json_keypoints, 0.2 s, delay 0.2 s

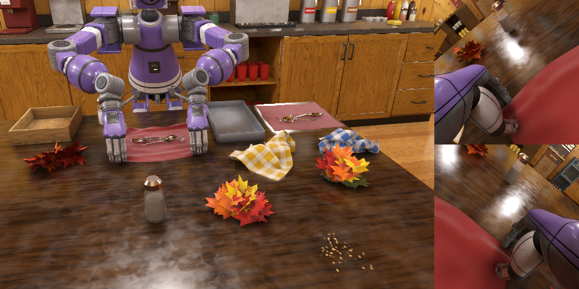R 703 -111 767, 1 0 -100, 100 7 1, 31, tips 15 24 124, 21 69 125, 4 70 125, -12 71 122. L 691 116 768, 0 0 -100, -100 5 0, 31, tips 15 -23 124, 21 -69 125, 4 -70 125, -13 -70 122. Base. Camera 1669 21 1258, -89 15 -44, 17 99 0
{"right": {"points": [702.7, -111.6, 887.4, 678.0, -113.1, 767.2, 728.9, -109.7, 767.6], "thumb": [15.0, 23.7, 124.2], "index": [20.9, 69.4, 125.4], "middle": [4.1, 70.0, 125.3], "ring": [-12.4, 70.7, 121.8]}, "left": {"points": [690.6, 116.2, 887.6, 665.3, 117.4, 767.6, 716.4, 115.0, 767.7], "thumb": [14.9, -23.5, 123.8], "index": [20.7, -69.3, 125.1], "middle": [4.0, -69.9, 125.1], "ring": [-12.7, -70.3, 121.9]}, "base": [0.0, 0.0, 0.000]}

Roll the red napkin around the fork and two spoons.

{"right": {"points": [702.8, -111.7, 883.7, 678.3, -113.2, 763.5, 728.7, -109.8, 763.8], "thumb": [15.2, 23.9, 123.9], "index": [20.9, 69.7, 125.3], "middle": [4.0, 70.6, 125.1], "ring": [-12.4, 70.6, 121.8]}, "left": {"points": [690.5, 116.1, 883.2, 665.2, 117.3, 763.2, 716.3, 115.0, 763.3], "thumb": [14.9, -23.5, 124.8], "index": [20.6, -69.3, 125.1], "middle": [4.0, -70.0, 125.1], "ring": [-12.7, -69.4, 121.8]}}
